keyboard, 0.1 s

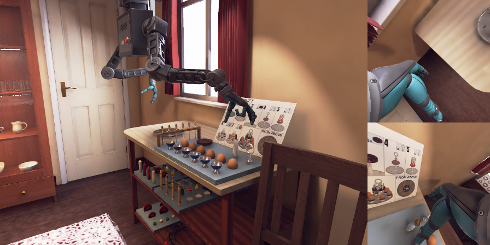R 246 238 1118, 0 100 -1, 95 0 -30, 96, tips 15 -12 123, 23 106 124, 6 106 125, -10 40 66. L -301 225 2040, -66 71 -25, -65 -70 -30, 96, tips 15 12 123, 21 -106 124, 4 -106 125, -13 -107 122. Base. Camera 436, 0 21 98, 100 1 0

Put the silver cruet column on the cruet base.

R> f1 x11 thumb 0 6 0 index 0 -8 0 middle 0 -6 0
